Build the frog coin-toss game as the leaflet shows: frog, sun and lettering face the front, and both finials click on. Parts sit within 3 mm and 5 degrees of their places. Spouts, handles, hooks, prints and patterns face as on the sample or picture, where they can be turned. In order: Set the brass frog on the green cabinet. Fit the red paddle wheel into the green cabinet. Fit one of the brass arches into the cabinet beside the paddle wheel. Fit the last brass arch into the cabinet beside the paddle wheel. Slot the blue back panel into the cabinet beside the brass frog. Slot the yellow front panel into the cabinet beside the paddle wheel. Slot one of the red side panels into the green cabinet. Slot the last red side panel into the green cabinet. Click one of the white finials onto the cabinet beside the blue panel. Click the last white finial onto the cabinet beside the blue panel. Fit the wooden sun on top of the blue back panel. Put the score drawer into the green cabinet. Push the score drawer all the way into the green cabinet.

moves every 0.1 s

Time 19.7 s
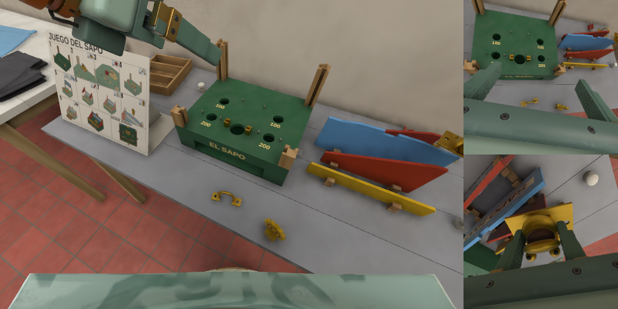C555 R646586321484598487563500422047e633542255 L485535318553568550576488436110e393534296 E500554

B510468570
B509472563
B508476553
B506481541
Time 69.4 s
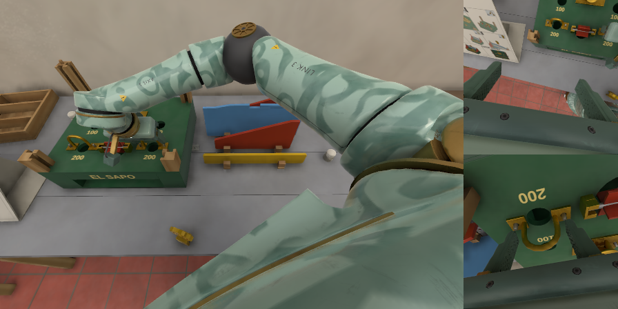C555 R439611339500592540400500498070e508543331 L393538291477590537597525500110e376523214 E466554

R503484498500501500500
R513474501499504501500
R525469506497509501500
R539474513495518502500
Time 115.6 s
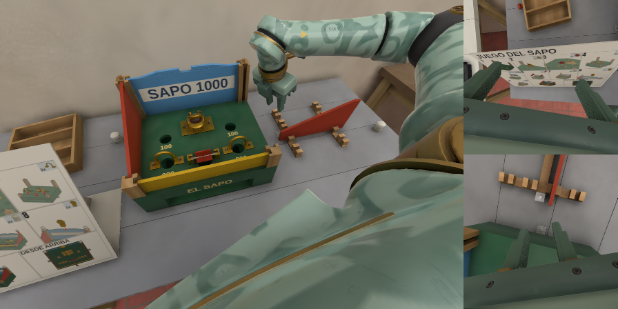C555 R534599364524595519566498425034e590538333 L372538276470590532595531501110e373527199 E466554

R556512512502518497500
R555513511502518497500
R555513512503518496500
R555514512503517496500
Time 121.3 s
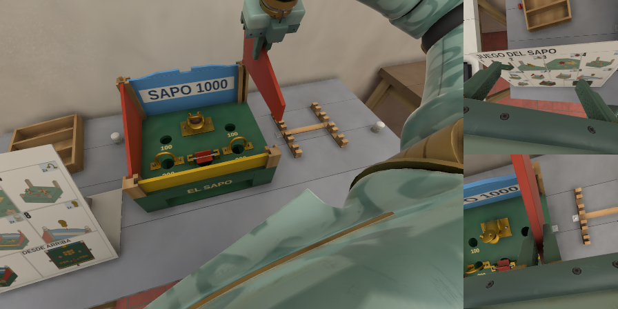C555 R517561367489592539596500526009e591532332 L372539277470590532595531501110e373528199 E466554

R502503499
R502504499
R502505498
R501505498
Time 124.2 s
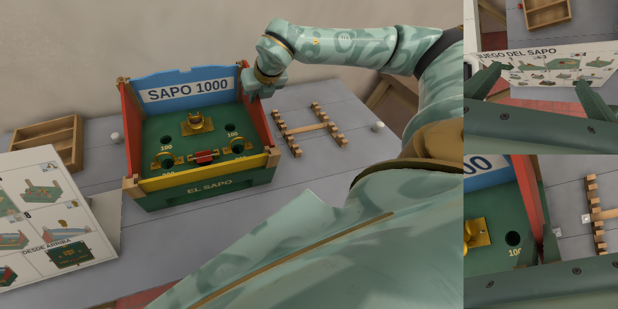C555 R517596367488591539596501527009e594543330 L372539277470590532595531501110e373528200 E466554

R500515500
R500508500 L500500500
R500503500
hold
R500500500500500500500
hold
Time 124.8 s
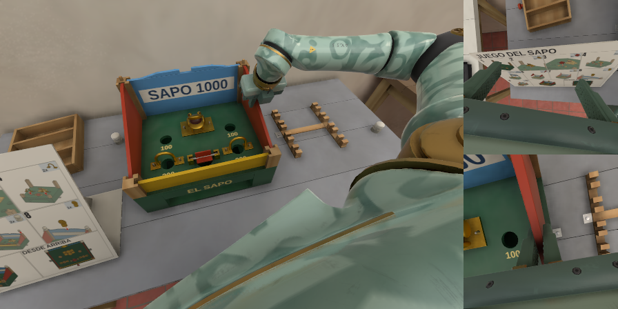C555 R517600367488591539596501527009e594544330 L372539277470590532595531501110e373528200 E466554

R500500500500500500517
hold
hold
R500500499
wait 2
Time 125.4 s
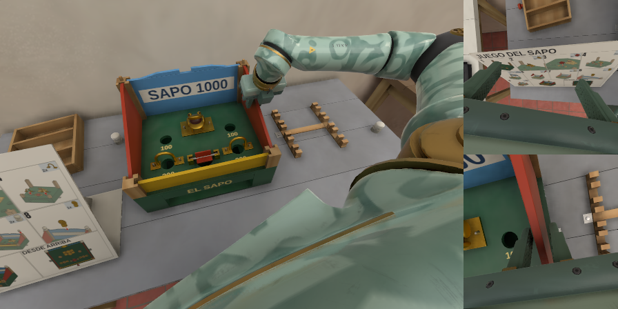C555 R517600367488591539596501527026e594544330 L372539277470590532595531501110e373528199 E466554

hold
R501491498500500500531
R502481496
R507467495
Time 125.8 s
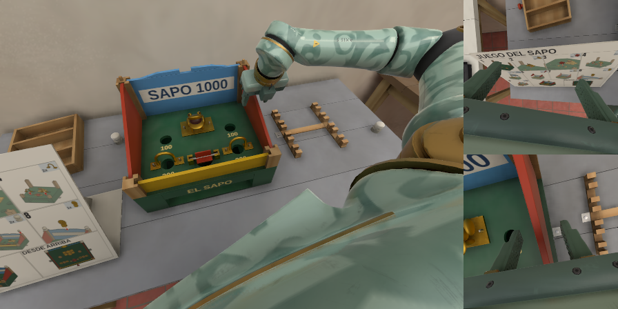C555 R517596367488591539596501527057e595543329 L372539277470590532595531501110e373528199 E466554

R515460495500498498500
R535471498499493495500
R553490503498488491500
R562504506497484487500
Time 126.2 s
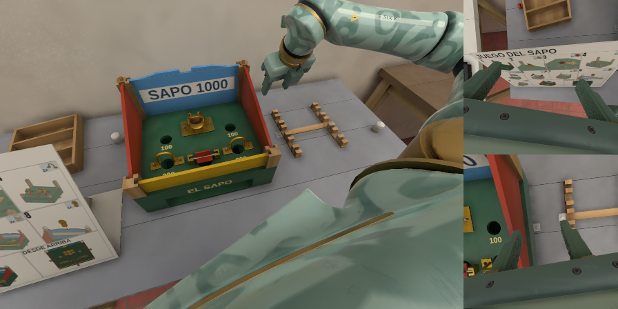C555 R531585366491592537593494536057e605539322 L372539277470590532595531501110e373528200 E466554

R562512506497481485500
R561516506496479485500
R561518507495479485500
R561519507495479485500
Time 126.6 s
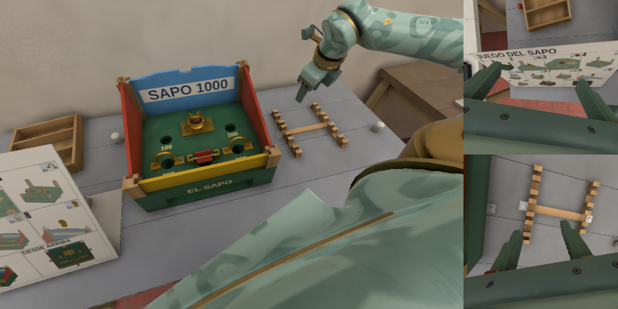C555 R560592370502595530573478565057e615537310 L372539277470590532595531501110e373528200 E466554

R560520506495479486500e514500480
R560521507494479486500e510500483
R559521507493479486500
R559522506492479487500
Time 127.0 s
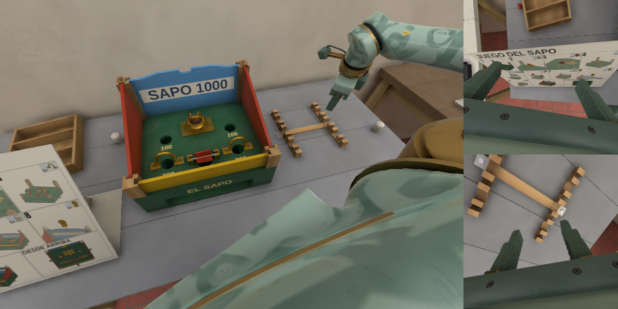C555 R585602373513596523544473586057e619536303 L372539277470590532595531501110e373528199 E466554

R558522506492479487500
R558523507492479488500
R558523507491479488500
R557523507491479488500
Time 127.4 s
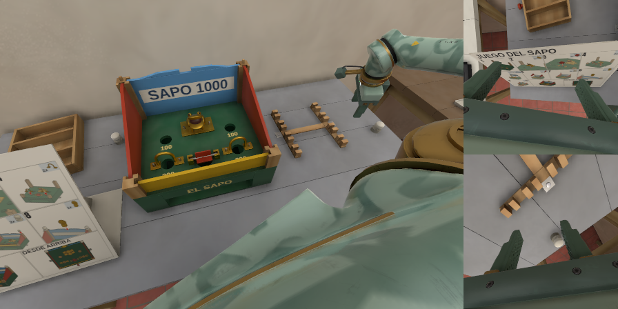C555 R610612376523596517512480597057e619535302 L372539277470590532595531501110e373528199 E466554

R556523507490479489500
R557524507489479489500
R556524508490480490500
R550522507492485492500
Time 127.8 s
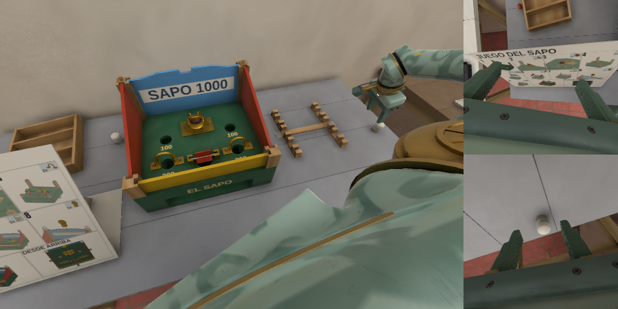C555 R631621379532594511484494599057e616537308 L372539277470590532595531501110e373528199 E466554

R542518506495490495500
R530513505497494497500
R518508504
R507504502
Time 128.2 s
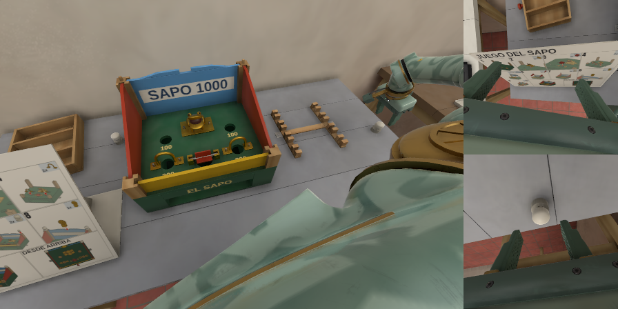C555 R645627381535593509474500597057e612542313 L372539277470590532595531501110e373528199 E466554

hold
hold
hold
hold
R500506501
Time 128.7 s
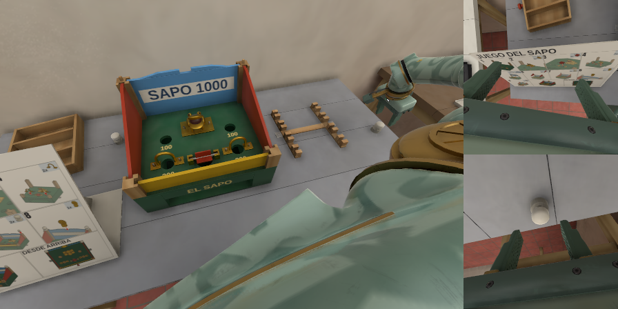C555 R645628381536593510474500597057e612542314 L372539277470590532595531501110e373528199 E466554

R502514501
R503522502
R504526502
R504524502
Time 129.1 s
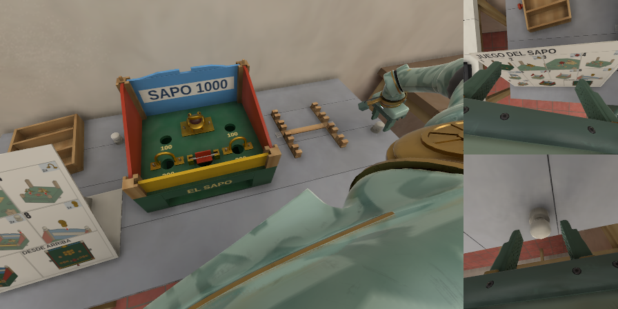C555 R646638382535593509475500597057e607547318 L372539277470590532595531501110e373528199 E466554

R504519501
R503513500
R502508500
R501503500
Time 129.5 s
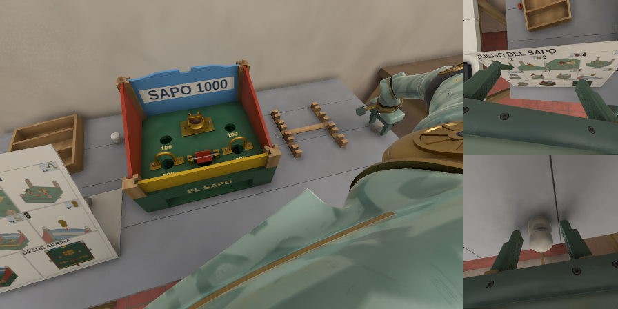C555 R648643382535593509475500597057e603553321 L372539277470590532595531501110e373528199 E466554

hold
hold
R500500500500500500460
R500500500500500500460
R500500499500500500460
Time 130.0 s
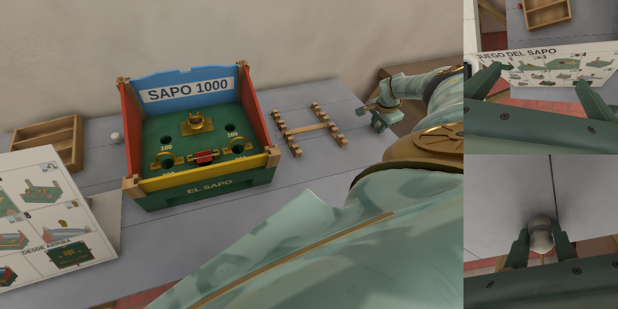C555 R647643382535593509474500597032e603554321 L372539277470590532595531501110e373528200 E466554

R500499499500500500490
R500499499500500500490
R500499500500500500490
hold
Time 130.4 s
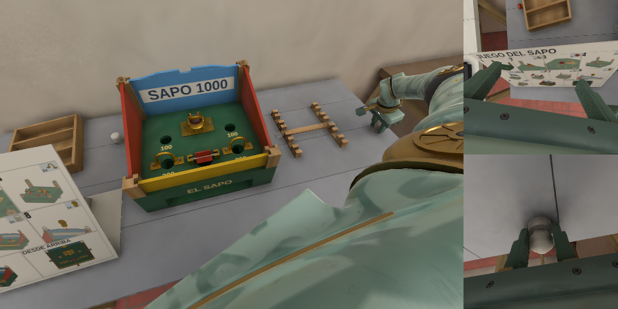C555 R647643382535593509475500597032e603553321 L372539277470590532595531501110e373528199 E466554

R500500500
hold
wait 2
R500494500
R500488499
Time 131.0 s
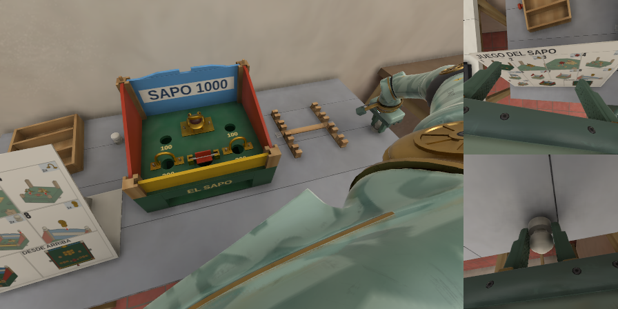C555 R647642382536593509475500597032e604553320 L372539277470590532595531501110e373528199 E466554

R500486499
R500488499
R500493500
hold
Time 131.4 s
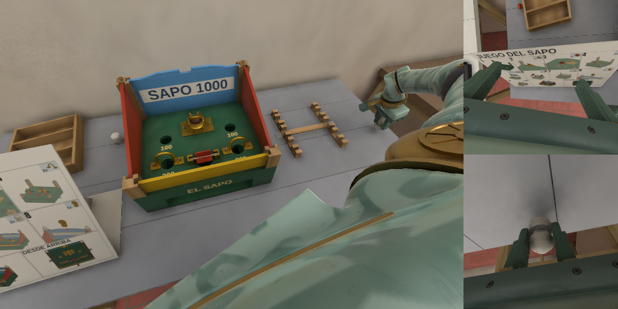C555 R648637382535593509474500597032e606549319 L372539277470590532595531501110e373528200 E466554

hold
hold
R500499500
R500495500e501496498 L500495499e501494500
R499488500e502490497 L501487499e502486499
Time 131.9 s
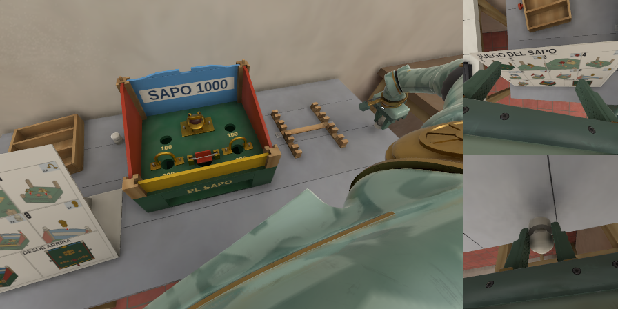C555 R648637382536593509474500597032e606549319 L372539277470590531595531501110e373527199 E466554

R500480500e503485495 L501479499e502479499
R501477499e503482495 L501477499e502477500
R501480499e501484496 L500481499e502480500
R500480500e501483498 L500481499e501480499
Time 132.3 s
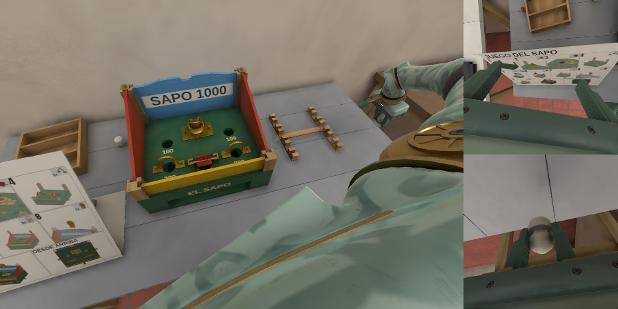C555 R646635384535593509474500597032e606550319 L371537278470590531595531501110e373526201 E466554

R500483500e500485498 L500483500e501482499
R500484500e500485498 L500484500500500501500e501483500
R500486499e500487499 L500486500e501486499
R500485500e500487498 L500485500e501486499
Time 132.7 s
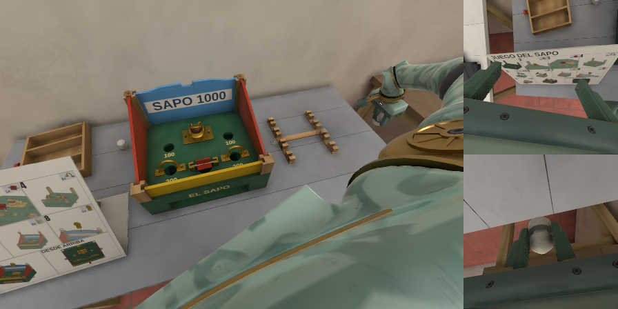C555 R646635385535593509474500597032e606550319 L370536279469590531595532501110e373525201 E466554

R500485500e500487498 L500485499e500485500
R500485500e499487498 L500486499e500485500
R500484500e499486498 L500484500e501483500
R500483499e500484499 L500483500e501482499
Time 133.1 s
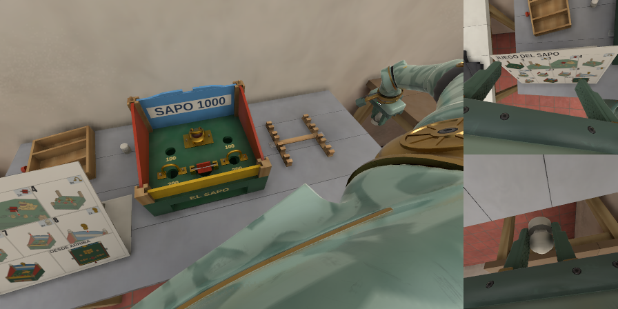C555 R645635386535593509474500597032e605552320 L369537280469590531595532501110e373526202 E466554

R500485499e499486499 L500485500e501484499
R500490500e497491500 L499491500e500488498
Re496497501
R499500500
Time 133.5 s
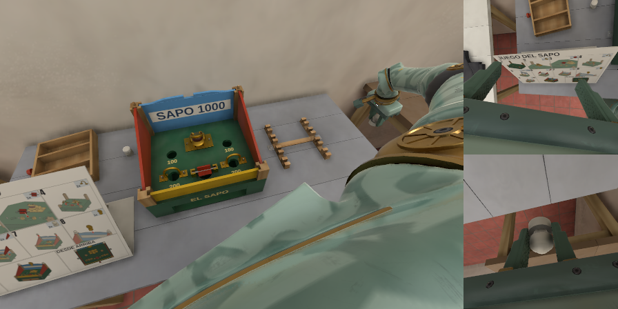C555 R644638387535593509474500597032e604553321 L369540281469590531595532501110e373526202 E466554

hold
hold
hold
R493497500
R484494501500499500500
